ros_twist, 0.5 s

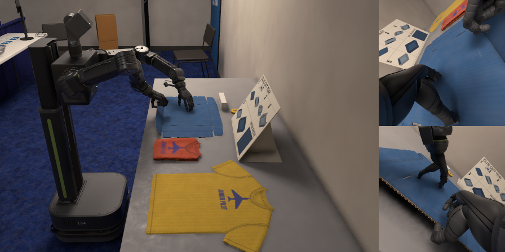R 475 -8 45, 11 0 -99, 99 1 11, 20, tips 14 17 90, 14 62 91, 5 37 62, -8 34 56, -18 33 50. L 607 68 13, 3 -2 -100, -50 86 -3, 81, tips 13 9 102, 18 -89 104, 3 -90 105, -11 -90 102, -24 -88 86. Base. Camera 590 -1694 808, 3 89 -46, 100 -3 1

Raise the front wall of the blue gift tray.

right_twist: {linear: {x: 0.021, y: -0.001, z: 0.009}, angular: {x: 0.00, y: 0.00, z: 0.00}}
right_gripper: {position: 0.003}
right_thumb: {thumb_x: 0.000, thumb_y: 0.000, thumb_z: 0.000}
right_index: {index_x: 0.000, index_y: 0.000, index_z: 0.000}
right_middle: {middle_x: 0.000, middle_y: 0.000, middle_z: 0.000}
right_ring: {ring_x: 0.000, ring_y: 0.000, ring_z: 0.000}
right_little: {little_x: 0.000, little_y: 0.000, little_z: 0.000}
left_twist: {linear: {x: 0.000, y: 0.000, z: 0.000}, angular: {x: 0.00, y: 0.00, z: 0.00}}
left_gripper: {position: 0.071}
left_thumb: {thumb_x: 0.000, thumb_y: 0.000, thumb_z: 0.000}
left_index: {index_x: 0.000, index_y: 0.000, index_z: 0.000}
left_middle: {middle_x: 0.000, middle_y: 0.000, middle_z: 0.000}
left_ring: {ring_x: 0.000, ring_y: 0.000, ring_z: 0.000}
left_little: {little_x: 0.000, little_y: 0.000, little_z: 0.000}
cmd_vel: {linear: {x: 0.000, y: 0.000}, angular: {z: 0.000}}
